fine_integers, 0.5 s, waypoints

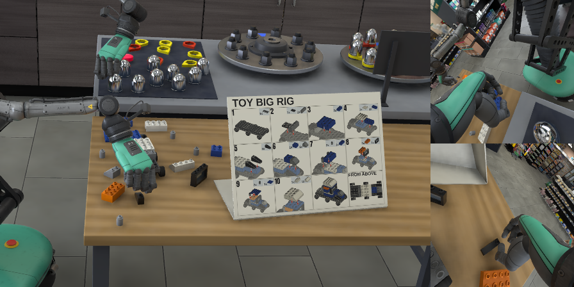R 627 -268 36, 1 1 -100, 83 -56 0, 4, tips 17 33 106, 18 61 108, 6 43 74, -10 40 66, -22 39 59. L 394 191 121, -1 1 -100, 36 93 1, 5, tips 18 -32 106, 18 -61 108, 7 -43 74, -10 -41 66, -22 -39 60. Base. Camera 1015 -1747 969, -12 88 -46, 98 18 8
62733,-26756,3619,-27714,-14721,-121,442,1735,3277,10628,1821,6104,10770,590,4334,7445,-987,4020,6588,-2172,3866,5930,39386,19137,12089,-5715,-30792,-154,503,1780,-3234,10649,1805,-6139,10769,656,-4337,7429,-970,-4074,6603,-2164,-3935,5952,0,0,0

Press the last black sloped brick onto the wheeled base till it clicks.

62755,-26730,1483,-27711,-14729,-118,467,1734,3274,10672,1764,6160,10769,580,4333,7455,-993,4018,6638,-2152,3865,5935,39379,19139,12093,-5715,-30794,-154,497,1788,-3273,10650,1803,-6078,10751,653,-4349,7409,-969,-4069,6526,-2148,-3936,5963,-2,6,1
